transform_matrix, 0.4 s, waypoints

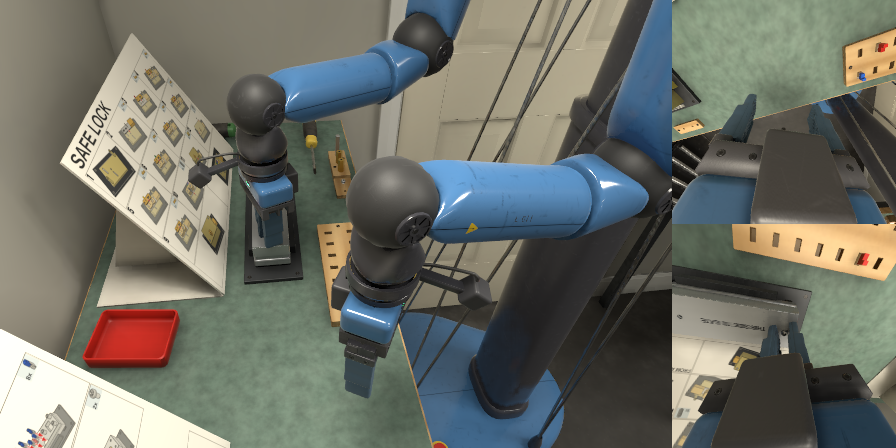R 442 29 74, 0 0 -100, -35 94 0, 16. L 330 286 114, 0 0 -100, -49 -87 0, 75. Base. Camera 419 570 575, -11 -74 -67, -99 13 2
right matrix: -0.936 -0.352 0.000 0.442 -0.352 0.936 -0.002 0.029 0.001 -0.002 -1.000 0.074; gripper: 0.016
left matrix: 0.870 -0.493 0.003 0.330 -0.493 -0.870 -0.002 0.286 0.004 0.000 -1.000 0.114; gripper: 0.075
base: 0.000 0.000 0.000

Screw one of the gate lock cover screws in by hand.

right matrix: -0.942 -0.335 0.000 0.442 -0.335 0.942 -0.002 0.029 0.001 -0.002 -1.000 0.074; gripper: 0.000
